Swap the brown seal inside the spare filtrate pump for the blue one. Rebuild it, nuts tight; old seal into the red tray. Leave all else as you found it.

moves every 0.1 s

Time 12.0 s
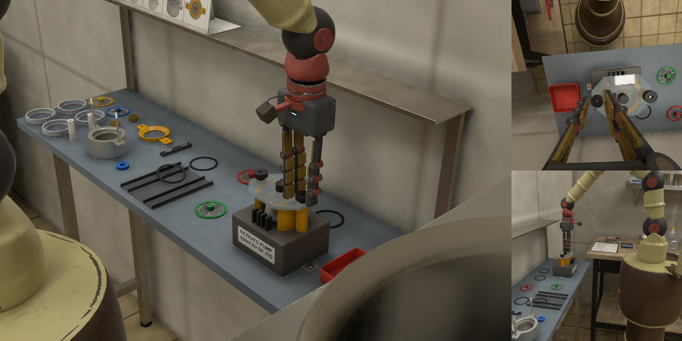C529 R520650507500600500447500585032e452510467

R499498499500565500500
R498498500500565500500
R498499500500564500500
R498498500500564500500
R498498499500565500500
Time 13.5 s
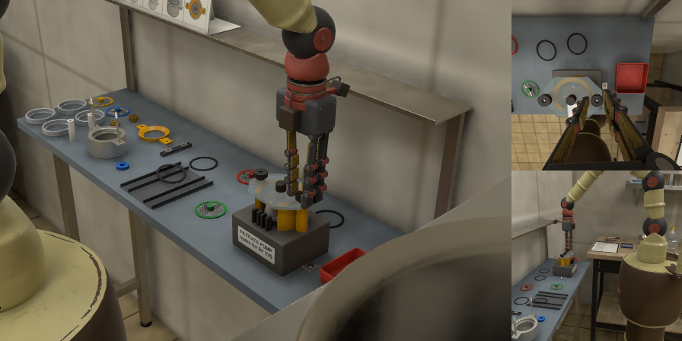C529 R519650508500600500569500427032e452510467

hold
R499499499500500499490
Re505499505
hold
R499498500
hold
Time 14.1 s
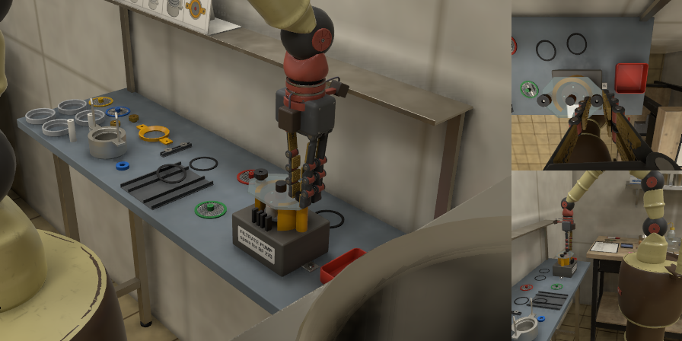C529 R519650508500600500569500428025e452510467

hold
R499498500500496500500
R499498500500475500500
R499498499500452500500
R499498499500438500500
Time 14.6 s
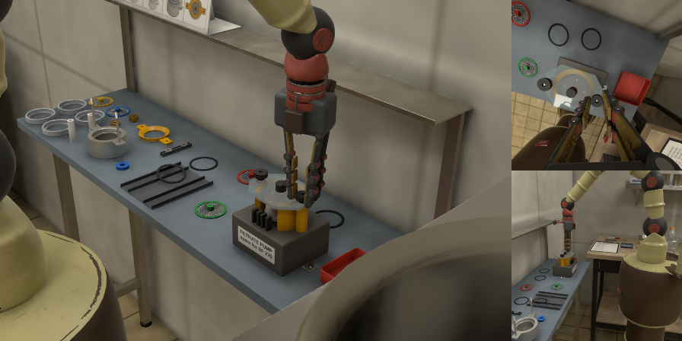C529 R519650508500600500593500463024e453510467

R499498499500435500500
R499498499500435500500
R499498499500435500500
R499498499500435500500
R499498500500435500500
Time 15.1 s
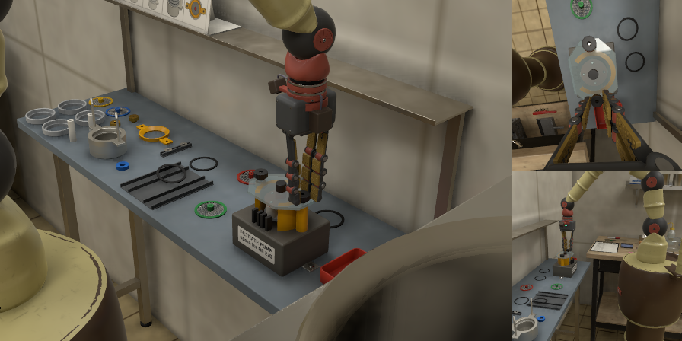C529 R520650507500600500573500568024e453510467

R499498500500435500500
R498498500500435500500
R498498499500436500500
R498498499500436500500
R498498499500435500500
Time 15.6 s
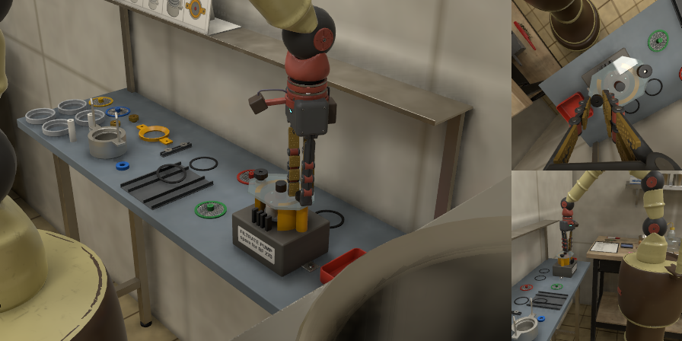C529 R520650508500600500471500596024e452510467

R498498499500435500500
R498498499500435500500
R498498499499435500500
R498498499499435500500
R498499499499435500500
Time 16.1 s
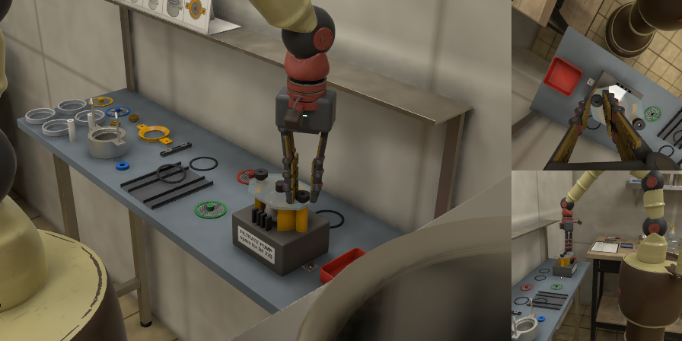C529 R520650508500600500401500515024e452510467

R498499499500436500500
R498499499500436500500
R498499499500435500500
R498499499499435500500
R498499499499435500500
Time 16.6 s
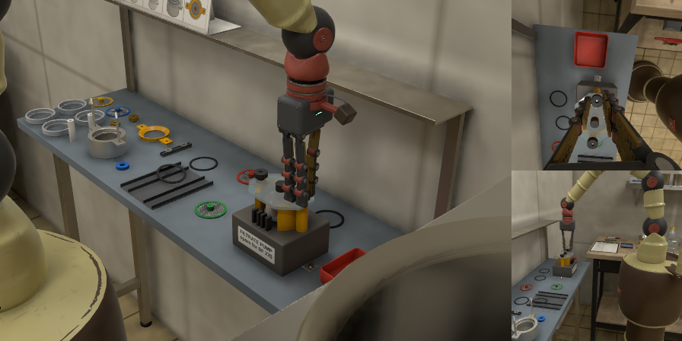C529 R519650508500600500443500418024e452510467

R499499499500435500500
R499499499500435500500
R499499499500440500500
R499499499500460499500
hold
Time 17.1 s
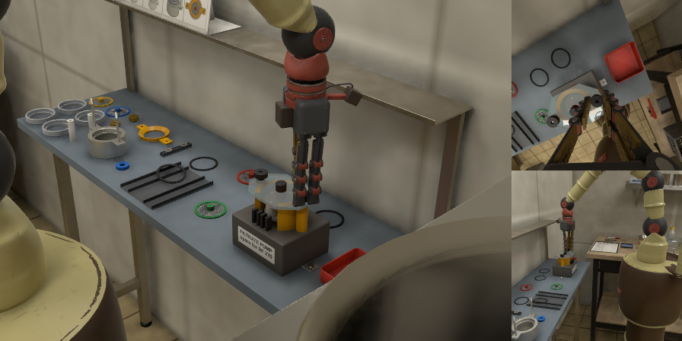C529 R519650508500600500528500404024e452510467

R499499499500497500500
hold
hold
R499499499500500499507
hold
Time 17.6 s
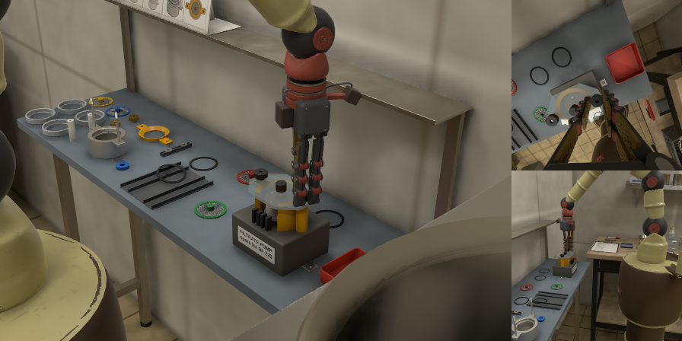C529 R519650508500600500531500405024e452510467

hold
hold
hold
hold
hold
hold
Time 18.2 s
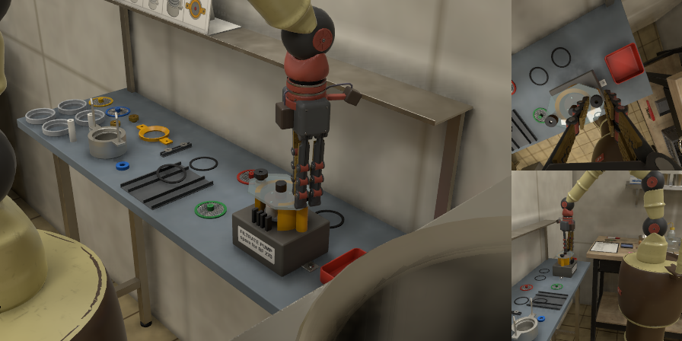C529 R519650508500600500531500405032e452510467

R498498500500514500500
R499498500500537500500
R499498500500556500500
R499498500500564500500
R499498500500565500500
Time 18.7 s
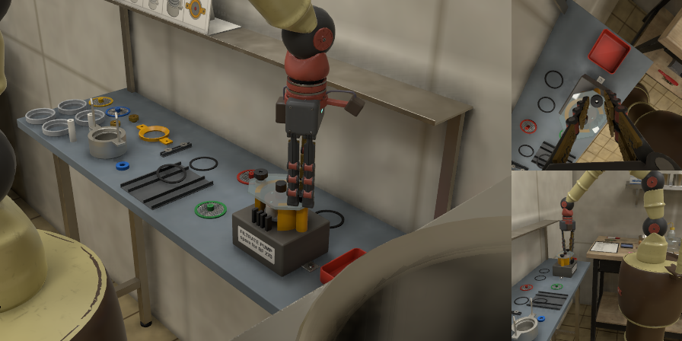C529 R519650508500600500467500406032e452510467

R499498500500565500500
R499499499500565500500
R498499499500565499500
R499498499500565499500
R499498499500565500500
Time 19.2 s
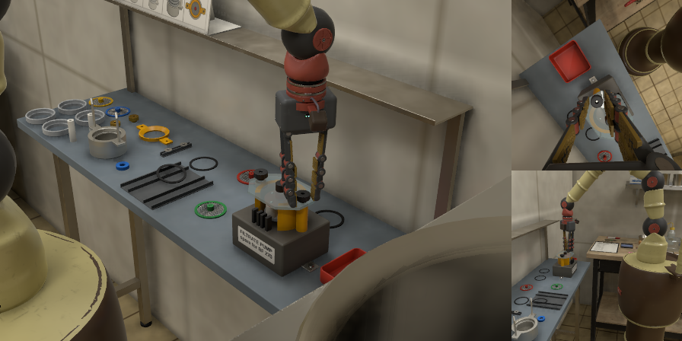C529 R520650508500600500402500479032e452510467

R499498499500565500500
R499499499500564500500
R498498499500564500500
R498498499500565500500
R498498499500565500500
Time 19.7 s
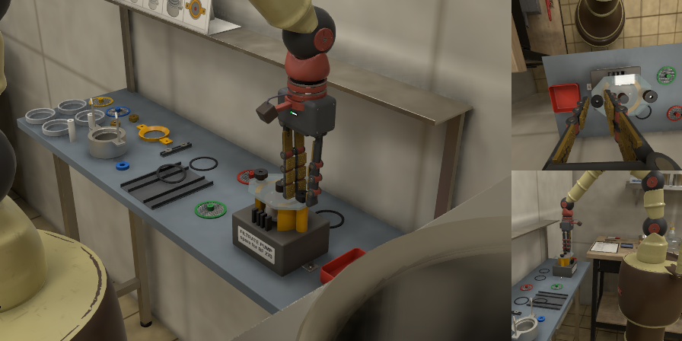C529 R520650507500600500447500585032e452510467

R498498500500565499500
R498498499500565499500
R498498499500565500500
R499498499501564500500
R499498500501564500500
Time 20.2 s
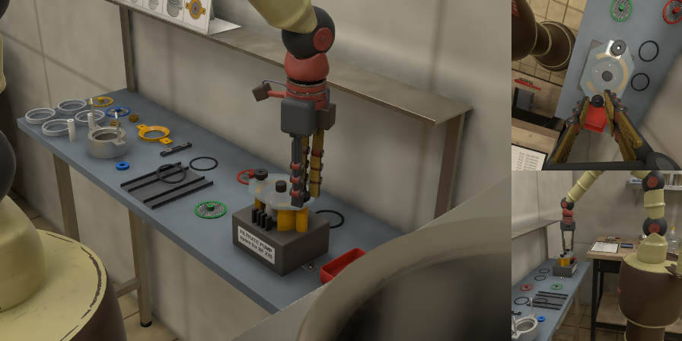C529 R519650507500600500554500584032e452510467

R498498500500565500500
R498498500500565500500
R498498500500565499500
R498499500500565499500
R498499500500565500500
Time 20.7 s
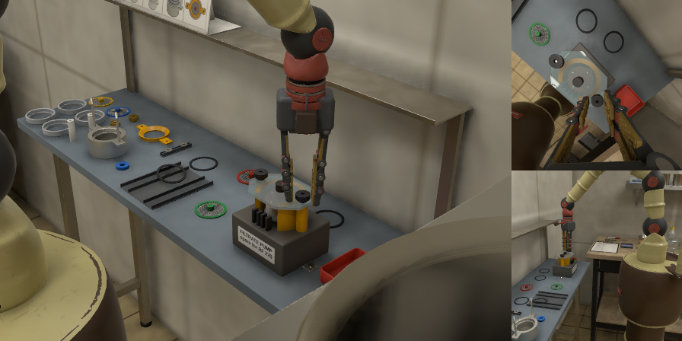C529 R519650507500600500599500488032e452510467

R499498500500564500500
R499498500500551500500
R499498500500527500500
Re504497503
R499498499500501499500
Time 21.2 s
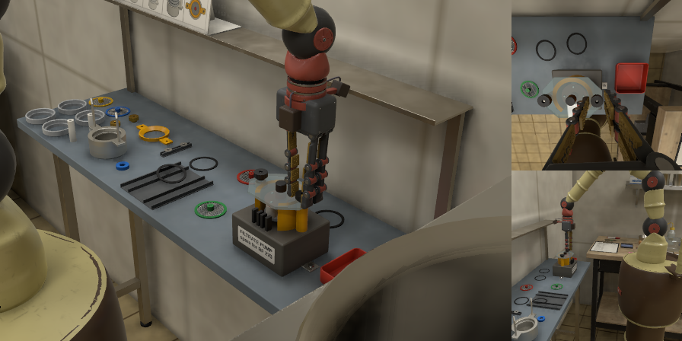C529 R519650508500600500569500427032e452510467

hold
hold
R498498500500500500490
hold
hold
hold
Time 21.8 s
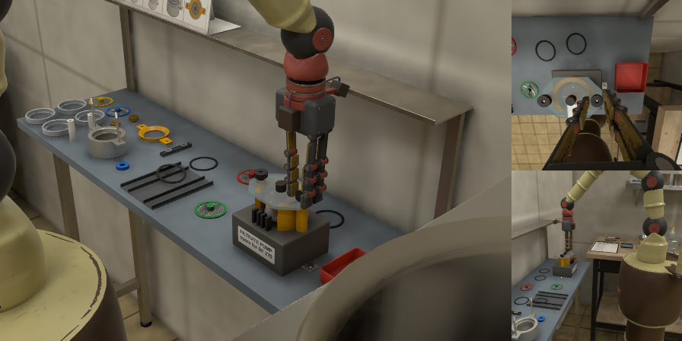C529 R519650508500600500568500427032e452510467

hold
hold
R498498500500495500500
R498498499500475500500
R498498499500452500500
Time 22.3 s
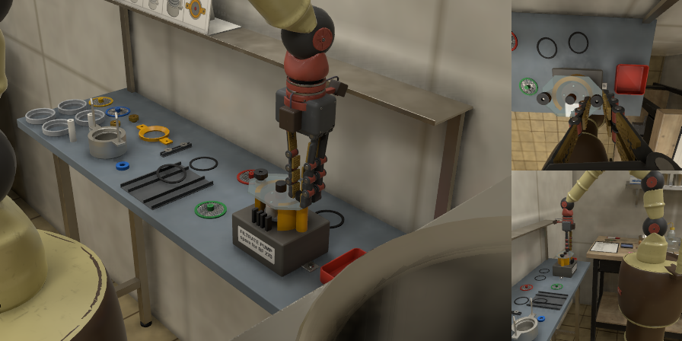C529 R519650508500600500577500436024e452510467

R498498499500438500500
R499498499500435500500
R498498499500435500500
R498498499500435500500
R498498499500435500500
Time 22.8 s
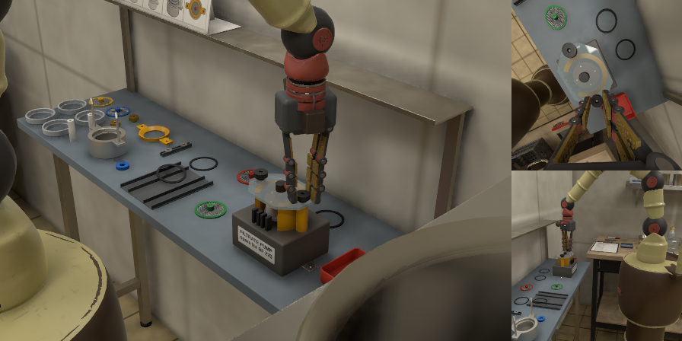C529 R519650507500600500592500539024e452510467

R498498499500435500500
R498498499500435500500
R498498499500436500500
R498498499499436500500
R498498499499435500500
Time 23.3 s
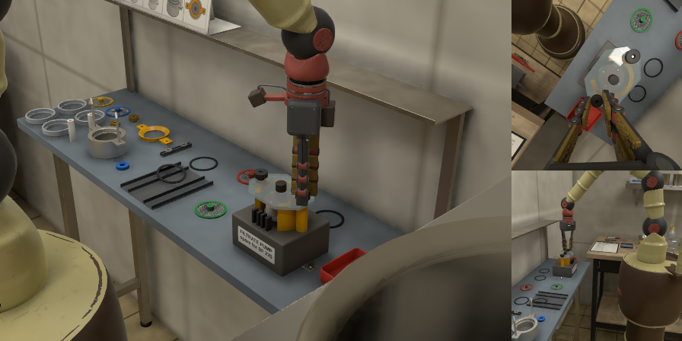C529 R520650508500600500505500600024e452510467

R498498499499435500500
R498498499500435501500
R498498499499435501500
R498498499499435500500
R498498499500435500500
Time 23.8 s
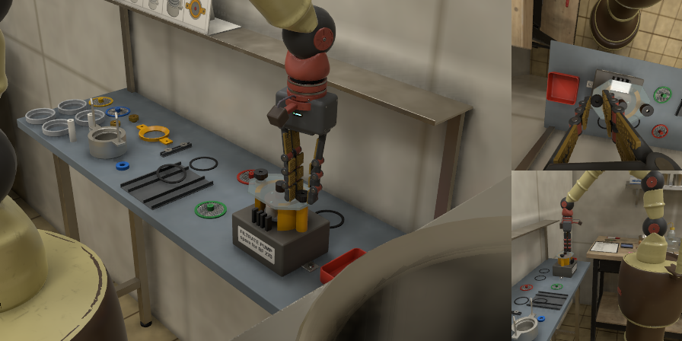C529 R520650508500600500412500547024e452510467

R498498499500435500500
R498498499499435500500
R498498499499435500500
R498498499500435500500
R498498499500436500500
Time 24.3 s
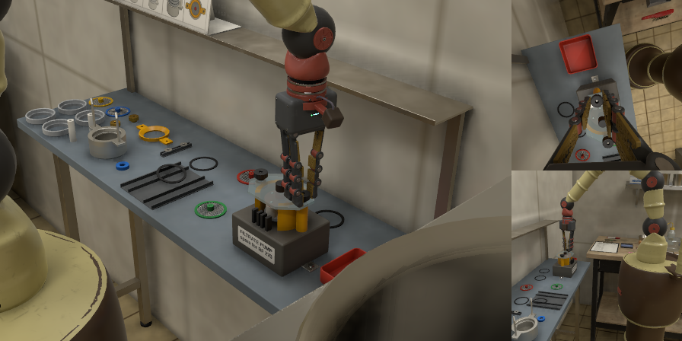C529 R519650508500600500419500441024e452510467

R498498499500436500500
R498498499500435500500
R498498499500435500500
R498498499500439499500
R498498499500460499500
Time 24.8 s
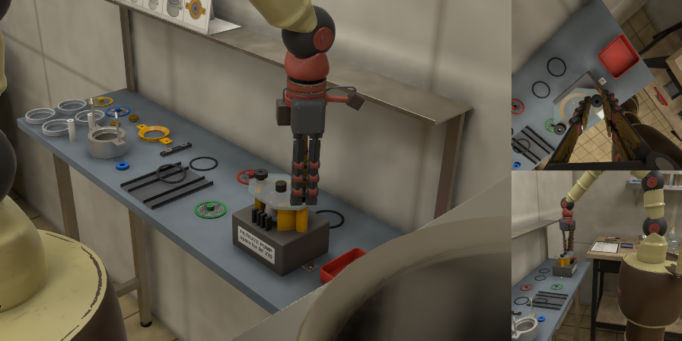C529 R519650508500600500516500401024e452510467

R499498499500483500500
hold
hold
R499498500500501500508
hold
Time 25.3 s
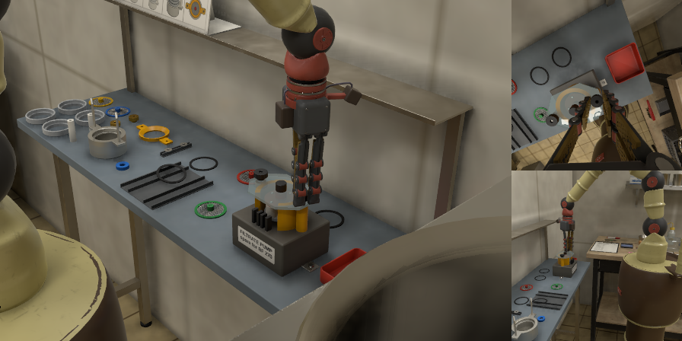C529 R519650508500600500531500405024e452510467

hold
hold
hold
R499498499
R499498499500504499500
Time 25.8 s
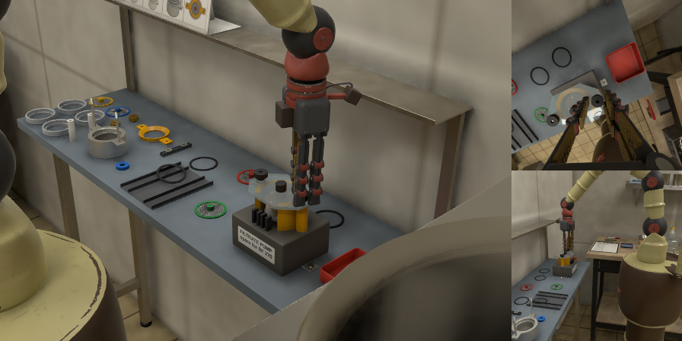C529 R519650508499600500530500405032e452510467

R499498499500524499500
R499497499500548500500
R499498499500562500500
R499498500500565500500
R498499500500564500500
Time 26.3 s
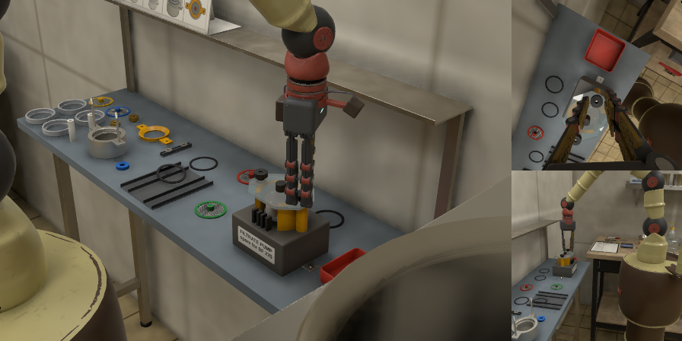C529 R520650508500600500456500410032e452510467

R499498500500564500500
R499498499500565500500
R499498499500565500500
R498499499500565500500
R499499499500565500500
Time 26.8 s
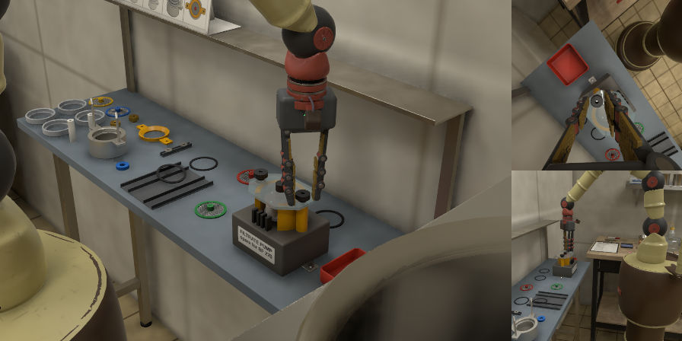C529 R520650508500600500400500501032e452510467

R499498499500565500500
R499498499500565500500
R498498499500564500500
R498498499500564500500
R498498499500565500500
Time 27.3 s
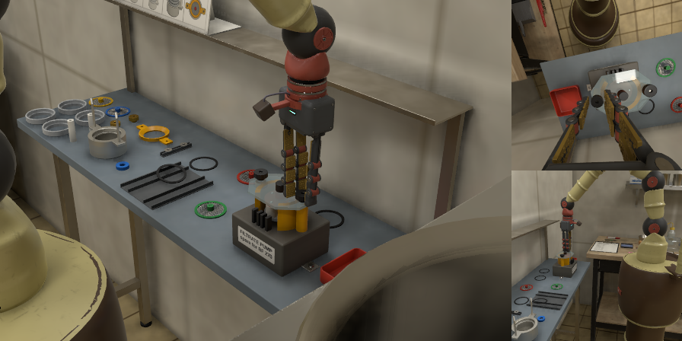C529 R520650507500600500447500585032e452510467

R498498499500565500500
R498498500500565500500
R499498500500565500500
R498499500500565499500
R498499499500564499500
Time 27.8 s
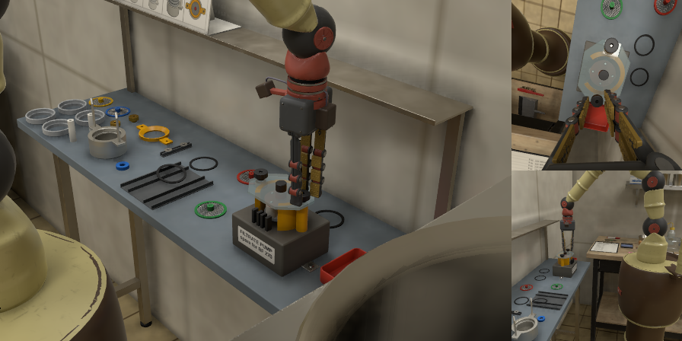C529 R520650507500600500563500577032e452510467

R498498499500564500500
R499497500500565500500
R499498500500565500500
R498499500500565499500
R498499500500565499500
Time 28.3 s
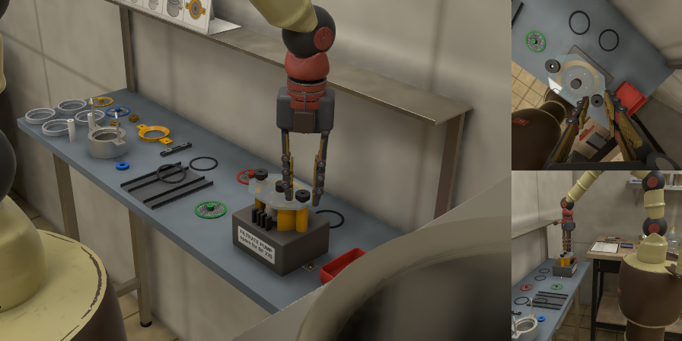C529 R519650507500600500597500477032e452510467

R498498500500560499500
R499498500501540500500
hold
R499498500500503500500
hold
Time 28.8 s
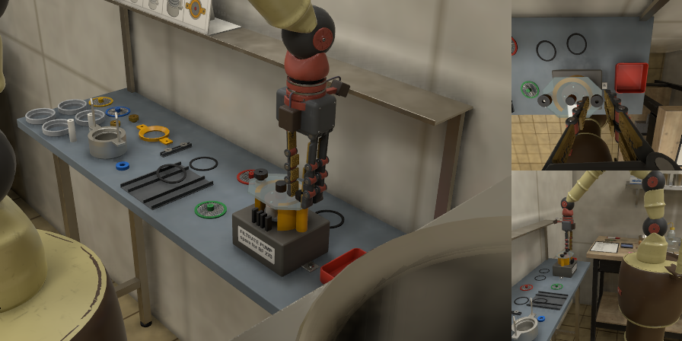C529 R519650508500600500568500427032e452510467

hold
hold
R498498499500500500490
hold
hold
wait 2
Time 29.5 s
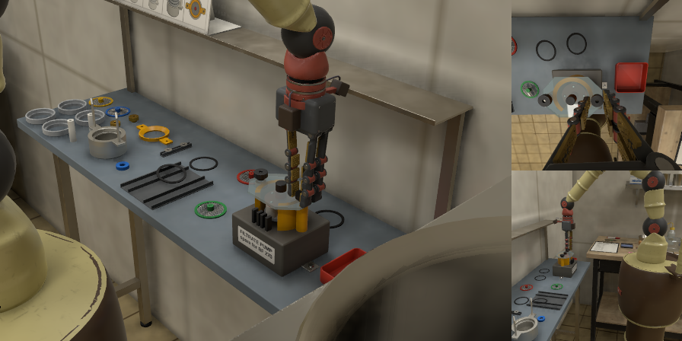C529 R519650508500600500568500427025e452510467

hold
R498499500500486500500
R498498500500462500500
R498498500500443500500
R498498500500436500500
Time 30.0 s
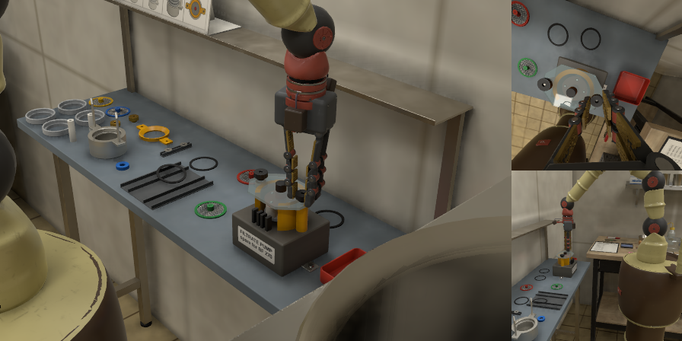C529 R519650507500600499593500462025e452510467

R498498500500435500500
R498498500500435500500
R498498499500434501500
R498498499500434501500
R498498499500435501500
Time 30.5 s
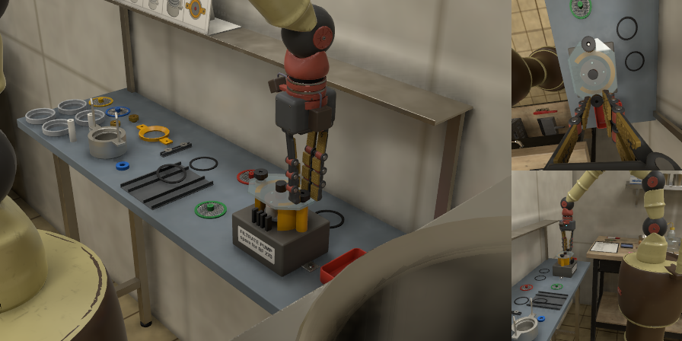C529 R520650508500600499574500567025e452510467

R498498499500435500500
R498498499500435500500
R498498499500435501500
R498498499500435501500
R498498499500435501500
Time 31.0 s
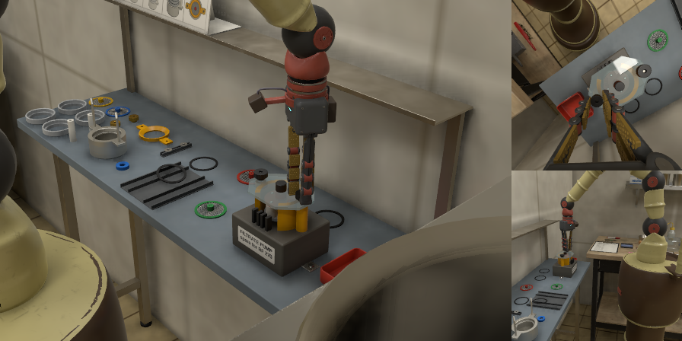C529 R520650508500600500472500596024e452510467

R498498499500435500500
R498498499500435500500
R498498499500435500500
R498498499499435500500
R498498499499435500500
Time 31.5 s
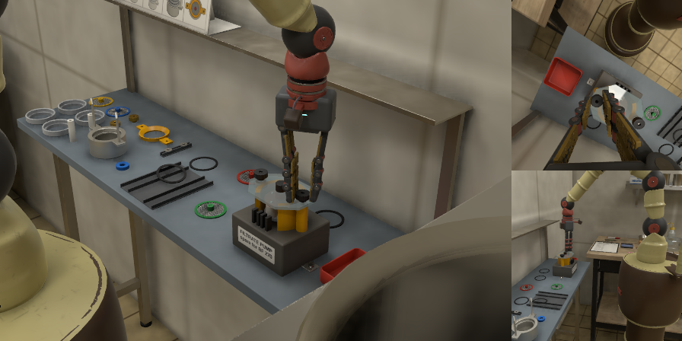C529 R520650508500600500401500516024e452510467

R498498499499435500500
R498498499500435500500
R498498499500435500500
R498498499500435500500
R498498499499435500500
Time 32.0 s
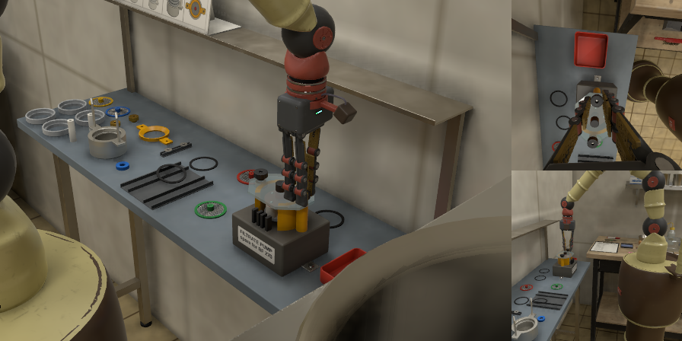C529 R519650508500600500443500418024e452510467

R498498499499435500500
R498498499500435500500
R498498499500449500500
R498498499500473500500
hold
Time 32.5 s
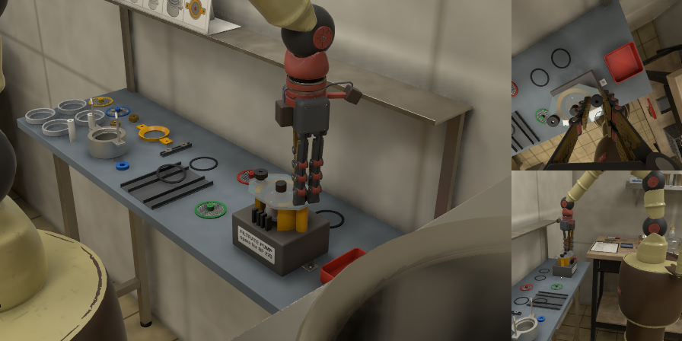C529 R519649508500600500530500405024e452510467

R498498499500499500500
hold
hold
R498498500500500500507
hold
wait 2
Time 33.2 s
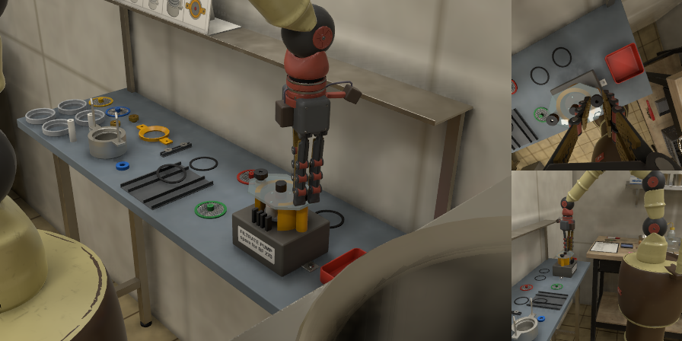C529 R519649508500600500531500405025e452510467

hold
hold
R500499499500504500500
R500499499500525500500
R499498500500548500500
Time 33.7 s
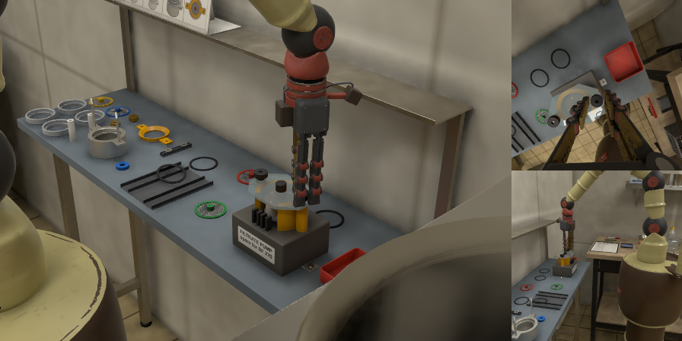C529 R519650508500600500527500404032e452510467

R499498500500562499500
R499498500500564499500
R499498499500565500500
R499498499500565500500
R499498499500565500500
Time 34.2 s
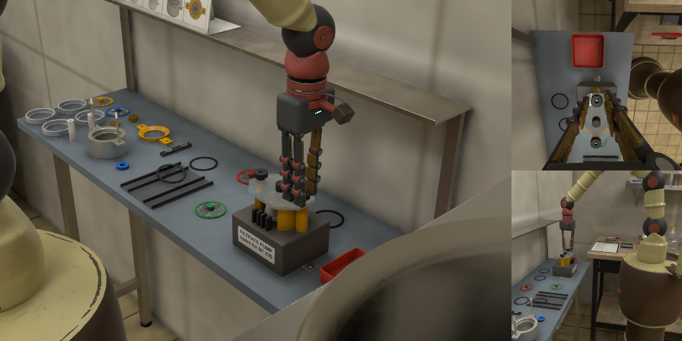C529 R520649508500600500421500438032e452510467

R499499500500564500500
R499498500500564500500
R499498499500564500500
R499498499500565499500
R498498499500565500500
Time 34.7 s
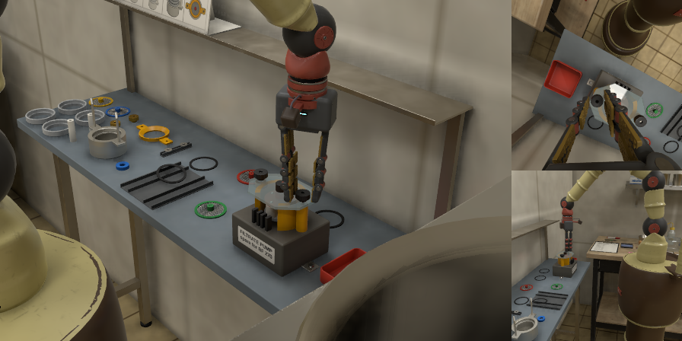C529 R520649508500600500410500543032e452510467

R498498499500564500500
R499498499500564500500
R499499499500564500500
R498499499500565500500
R498498499500565500500
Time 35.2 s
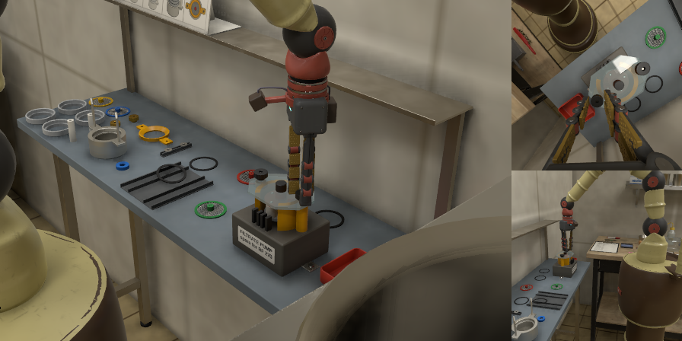C529 R520650507500600500499500600032e452511467

R498498500500564499500
R498498500500564499500
R498498500500564500500
R498498499500565500500
R498498499500565500500
